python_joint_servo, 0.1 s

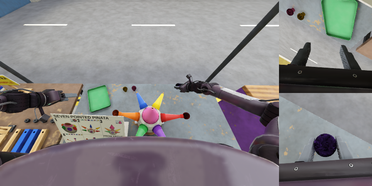R joints 55 59 -90 73 -13 6 65, 621 -340 896, 62 33 -72, 55 -83 9, 42. L joints 87 116 -98 127 -44 5 -65, 395 403 1088, 55 -26 -80, -14 91 -39, 62. Torso joints 861. Base. Head 0 57. Camera 125 0 1558, 54 0 -84, 0 -100 0
right.servo_j([0.965, 1.035, -1.577, 1.271, -0.232, 0.106, 1.138])
right.gripper.move(0.042)
left.servo_j([1.511, 2.029, -1.711, 2.211, -0.769, 0.083, -1.141])
left.gripper.move(0.062)
torso.move(0.861)
base.move(0.000, 0.000, 0.000)
head.move(-0.002, 1.001)

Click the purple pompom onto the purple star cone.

right.servo_j([1.010, 1.213, -1.602, 1.519, -0.278, 0.124, 0.958])
right.gripper.move(0.037)
left.servo_j([1.511, 2.026, -1.711, 2.209, -0.770, 0.082, -1.140])
